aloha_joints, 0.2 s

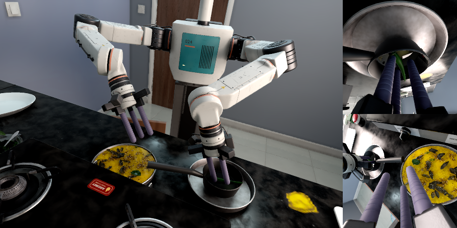R joints 103 48 75 91 97 53 148, 743 -130 133, 36 53 -77, 81 -58 -1, 46. L joints 101 13 63 64 -58 -102 -34, 758 136 36, 14 38 -91, -90 43 4, 32. Torso joints 703. Camera 1270 8 518, -87 -9 -49, -15 98 10
[1.768, 0.220, 1.104, 1.116, -1.020, -1.789, -0.594, 0.28, 1.803, 0.830, 1.302, 1.590, 1.685, 0.931, 2.589, 0.40, 0.703]

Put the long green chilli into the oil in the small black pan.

[1.769, 0.221, 1.104, 1.116, -1.020, -1.788, -0.595, 0.28, 1.804, 0.830, 1.302, 1.591, 1.684, 0.931, 2.590, 0.40, 0.703]
